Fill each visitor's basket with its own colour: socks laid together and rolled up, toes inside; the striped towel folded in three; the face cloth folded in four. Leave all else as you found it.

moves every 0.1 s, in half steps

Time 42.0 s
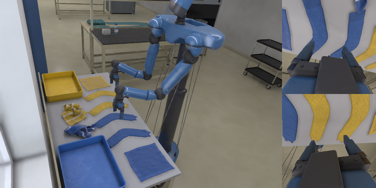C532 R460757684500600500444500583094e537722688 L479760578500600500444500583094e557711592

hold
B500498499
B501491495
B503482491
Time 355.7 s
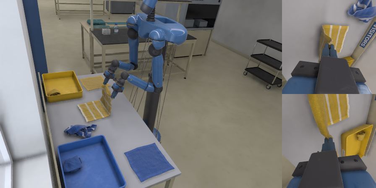C532 R438758688461590481419457460003e505733759 L462760636461590481419456460006e561732650

R548542524507500484500 L548540524509500483500
R549540522507500484500 L545540521507500484500
R546540523507500484500 L545538521507500486500
R544538523507500486500 L543536521507500486500
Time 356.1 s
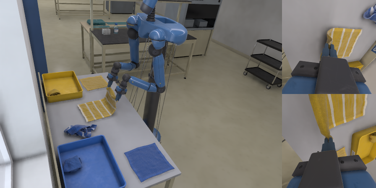C532 R448767693471595486415468458003e508732765 L473769641471595486415468458006e568731649

R545536521507500486500 L543534521507500486500
R545534521507500486500 L543532521507500486500
R541530521507500486500 L541530519507502486500
R533524516505500490500 L531524514505500488500
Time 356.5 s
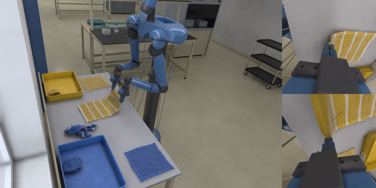C532 R457775698481598491412479457003e510730771 L482777645481598491412479457006e572729648

R523516510503500492500 L523516512505500492500
R512508505 L512508507
L502502502500500498500
L500498500500500498500
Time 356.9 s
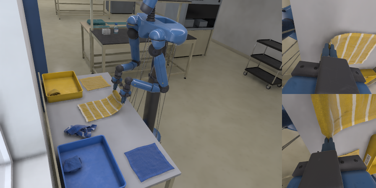C532 R461777699484598492412482457003e510729772 L485779647484598493412482456006e574729648

hold
hold
R502500500 L500500500
R508502503502500498500 L504502502500500498500
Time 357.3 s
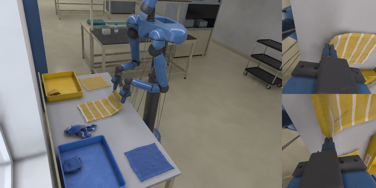C532 R461777699484598492412482457003e510729772 L485779647485599493412483456006e574729648

R516504507502500496500 L510502505502500496500
R523504510502500494500 L518504507502500494500
R529506512502500494500 L524506508502500494500
R533506512502500494500 L525506510502500494500
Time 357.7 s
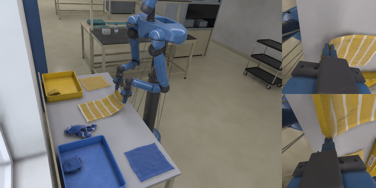C532 R466779701487599494411486456003e510729775 L489780648488599494411487456006e575728647

R533506512503500492500 L525506510504500494500
R533506514505500492500 L523506510505500492500
R531506514505500492500 L523506510503500492500
R525506510 L520506507502500494500
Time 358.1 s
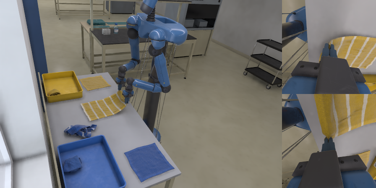C532 R473780704492600497411492456003e509727779 L494781650493600496411492456006e578727647

R518504507500500496500 L514504505502500496500
R510502503
hold
R500500500 L500500500
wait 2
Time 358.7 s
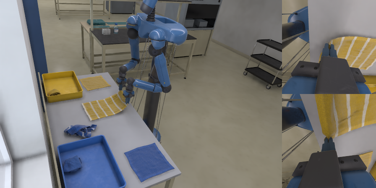C532 R475781705494600497410493456003e509727781 L495782651494600497411493456006e579727646

hold
R490496495 L496498498500498498500
R479490490502498498500 L492498495
R465488483502494496500 L484496493502496496500
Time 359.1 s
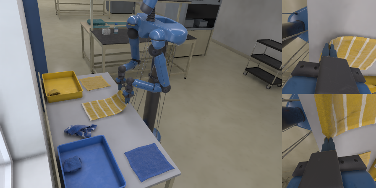C532 R473780704494600497411493455003e509728778 L494782650494600497411494455006e577727647

R456488477502494496500 L479496488504494496500
R454490475504494496500 L475498484504494494500
R454494475504496494500 L473500484503496492500
R452498474505498490500 L469500484505498490500
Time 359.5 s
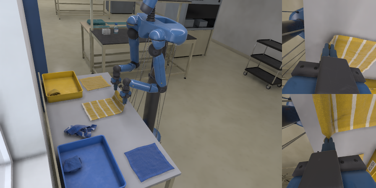C532 R462778698499600500413499452003e507732765 L488781647499600500413499452006e570730650

R452500474507500486500 L467500482507498486500
R454502475509500487500 L463502479507500484500
R454502475509500487500 L461502479507500484500
R458504477509500485500 L465504481509500485500
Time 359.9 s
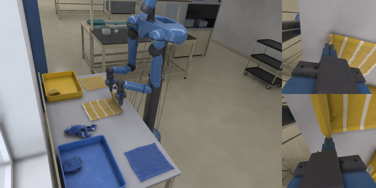C532 R451778692510599506413511452003e498734750 L480782643510599506413512451006e555734651

R469504482507500488500 L471504484509500485500
R487502491502500494500 L483502491505500490500
R498500500
hold
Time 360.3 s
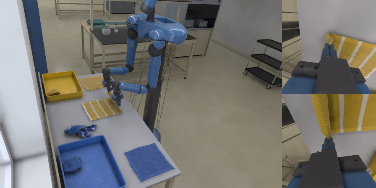C532 R448779691514599508414516452003e493735744 L477782641516598509414518452006e546735650

hold
hold
hold
L498500498
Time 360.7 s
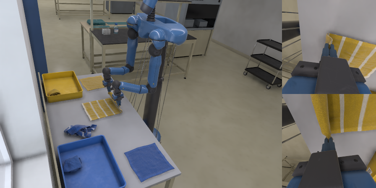C532 R449779691514599508414516452003e493735744 L477782641516598509414518452006e546734650

hold
hold
L502500500
hold
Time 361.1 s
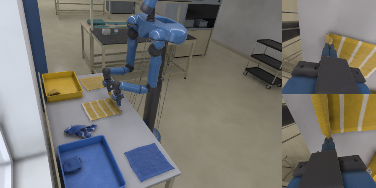C532 R448779691514599508414516452003e493735744 L477782641516598509414518452006e546734650

hold
hold
R492504495 L494504496502500498500
R483510489 L488508493
R473518484500500498500 L481512489500500496500
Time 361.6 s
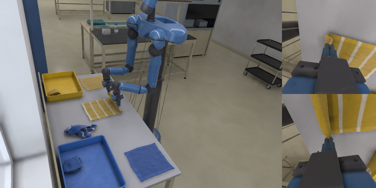C532 R447780690514599508414516452003e492734743 L476783640516598510414519452006e545735650

R467522480502500496500 L475516484500500496500
R467524480502500494500 L475520484504500494500
R469526482505500492500 L477522484505500492500
R473528484507500488500 L477522486505500488500
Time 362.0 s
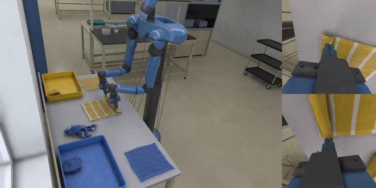C532 R440785685518598510415521452003e485734736 L471788636520597512415523453006e537734648

R475528486507500484500 L477524488507500486500
R477528488509500485500 L477524488507500486500
R477526488509500485500 L479522488507500486500
R481524489509500485500 L483520491509500487500
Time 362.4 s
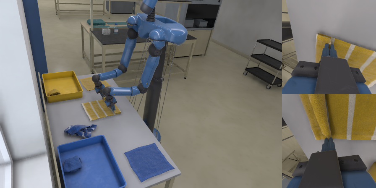C532 R434792683530594517418534454003e475730727 L466793634530594517418535454006e525733645

R483524491509500485500 L485518491509500485500
R485520491509500483500 L486516493509500483500
R488516493509500481500 L488514493509500481500
R490514495511500481500 L490512495512500479500
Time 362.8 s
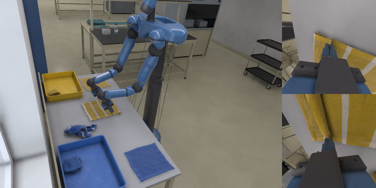C532 R431796681542588523423548457003e464725719 L463797632542588523424548457006e513729641

R492512495512500479500 L492510495512500479500
R494508498509500483500 L494506498509500483500
R498504500507500486500 L498504498507500488500
L500500500504500494500
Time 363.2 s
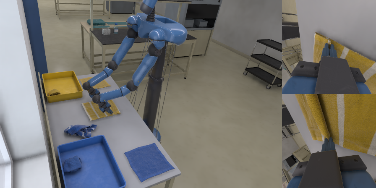C532 R430799680552580529430560461003e452715709 L461799631553580529430560461006e502724637

hold
hold
hold
hold
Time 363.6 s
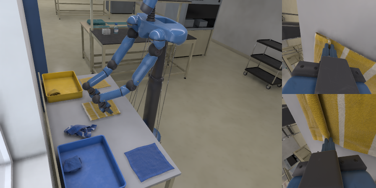C532 R430798680553579530431561461003e452715709 L462798632554579530431562462006e501724636

hold
R500498500500500500510 L500500500500500500500
R500498500500500504512 L500500500498500504508
R500498500498500506500 L500498500498500506500
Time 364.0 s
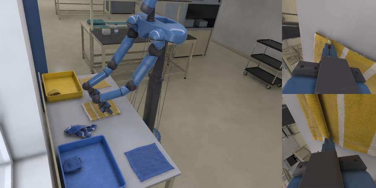C532 R430798680552580530430560461003e453716710 L461799631553580530430560461006e502724637

R500498500495500508519 L500496500495500508515
R496498498493500510500 L496496498493500510500
R494498496493500514505 L494498498493500514509
R492498495491500517500 L490498495491500517500
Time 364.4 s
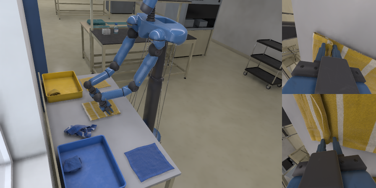C532 R429798679546585526426553459026e458720714 L460798631546585526426553459026e507727638

R490500495488500521500 L490500493488500521500
R488500493488500521500 L487500491488500521500
R486500493489500519503 L485500491491500519503
R483500491491500515500 L479500488491500515500
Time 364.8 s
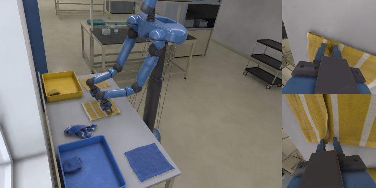C532 R426798678532593518419537455029e465725719 L458798629533593519419537455029e514730641

R479500488493500512500 L475500486493500512500
R475500486495500510500 L469500484493500510500
R473500484495500512504 L467500482493500512504
R473498484493500512500 L465498481493500512500
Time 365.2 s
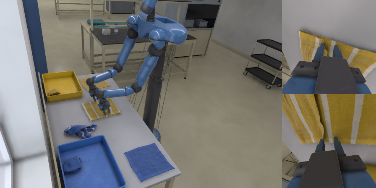C532 R421798675524596514416528453033e465725719 L451798626524596513416528453033e513729641

R471494484491500513508 L463494479493500514508
R467480484491500515500 L461482479493500516500
R467470482493500516504 L461470479491500515504
R473470484493500514500 L467468482493500514500
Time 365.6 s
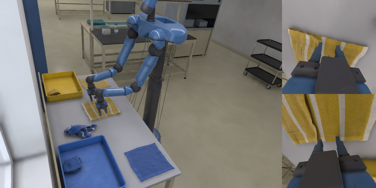C532 R415795672515599508414517452045e465725719 L444796622515598509414518452045e511729640

R481476489493500510500 L477476486495500510500
R490486495 L486486493
R498496498500500502500
R500500500
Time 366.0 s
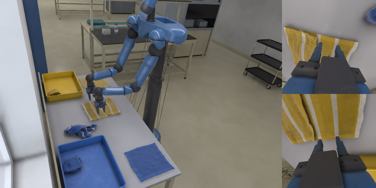C532 R411791670509599505413510452045e465726720 L439791619510599506413511452045e510728639

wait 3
L502500500
hold
L502498500
hold
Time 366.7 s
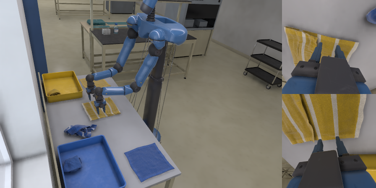C532 R411791670509599505413510452045e466726720 L440791619510599506413511452045e510728639

hold
hold
R482500493498500502500 L485500491498500504500
R465500485498500504500 L469502480498500506500
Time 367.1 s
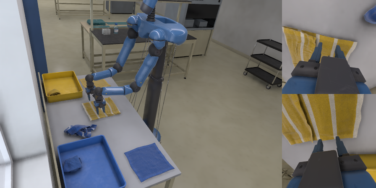C532 R409791669508600504413509451045e465725719 L438791618508600505413509452045e510728639

R447504478495500508500 L454506469495500508500
R438510473495500510500 L448510464495500510500
R444512476495500510500 L452512466495500510500
R457514479495500510500 L460514473495500508500
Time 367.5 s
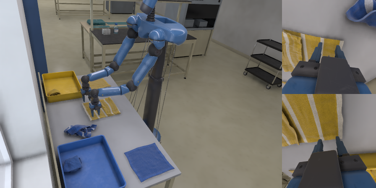C532 R397794663502600501413502451045e457720714 L427794611502600502413502451045e502724636

R469520484 L469520480496500506500
R477524486 L479524486
R485522491 L487524491
R492518493 L490518495
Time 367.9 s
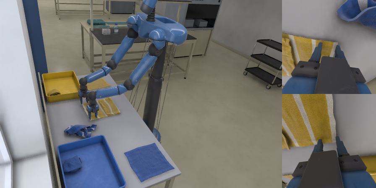C532 R392799661500600500413500451045e451714709 L423799608500600500413500451045e496721633

R498510498 L496510498
R500502500 L500502500
hold
hold
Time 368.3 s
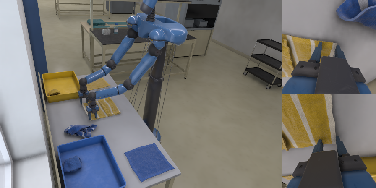C532 R392799661500600500413500451045e450713709 L423800608500600500413500451045e495720633

hold
hold
hold
L498500500
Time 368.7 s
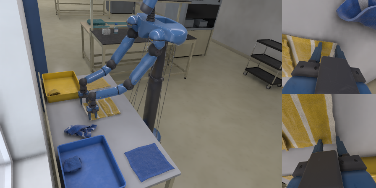C532 R392799660500600500413500451045e450713709 L423800608500600500413500451045e496720633

hold
hold
R500500500
hold
R500504500 L500506500
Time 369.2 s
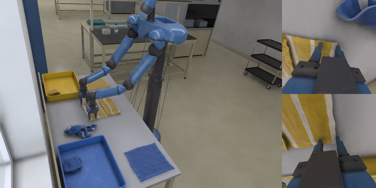C532 R392800661500600500413500451045e450713709 L422800608500600500413500451045e495720633

R500512500 L502514500
R500516500 L502516500
R500514500 L500512500
L498508500
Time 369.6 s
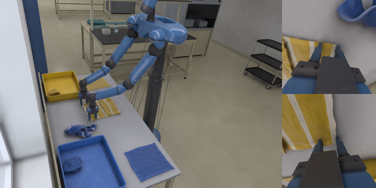C532 R392802660500600500413500451045e448712707 L422802608500600500413500451045e494719633

hold
R500504500
R500504500500500500494 L500506500500500500493
hold
